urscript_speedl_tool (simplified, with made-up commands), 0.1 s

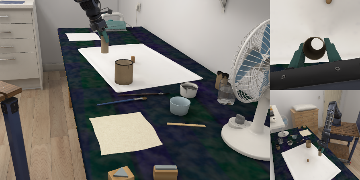R -154 370 1445, 34 92 22, 54 0 -84, 43. Camera 1269, 2 43 90, 100 -4 0

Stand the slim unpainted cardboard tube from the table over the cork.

speedl(in_tool([0.188, 0.098, 0.077, 0.00, 0.00, 0.00]), a=5)
rq_move(162)
